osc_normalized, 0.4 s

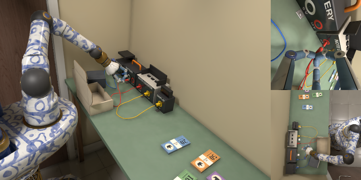R 616 5 84, 45 -50 -74, -8 -85 53, 1, tips 0 -9 133, 5 3 130, -8 7 133. Base. Camera -314 -730 745, 70 49 -52, 60 -80 6

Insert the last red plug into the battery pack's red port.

[0.215, 0.122, -0.188, -0.035, -0.006, 0.174, 0.98, 0.000, 0.019, -0.018, -0.025, -0.013, -0.025, 0.026, -0.013, -0.030, 0.000, 0.000, 0.000]
